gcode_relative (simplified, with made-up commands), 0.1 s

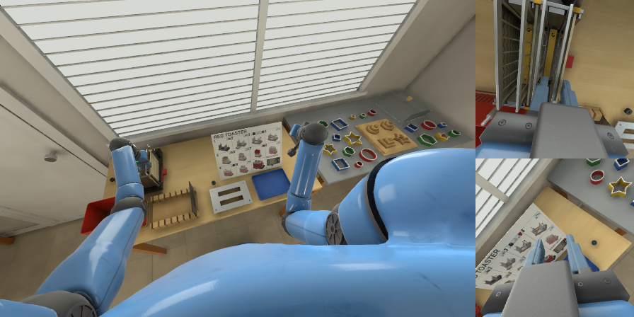R 510 -421 370, 62 -29 -73, -59 -78 -19, 40. L 680 340 170, 18 0 -98, -1 -100 0, 25. Base. Camera 99 -19 914, 54 -15 -83, -27 -96 0

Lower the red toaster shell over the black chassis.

T2 G91 G1 X-1.8 Y1.5 Z12.9 A0.0 B0.0 C0.0 S24.5
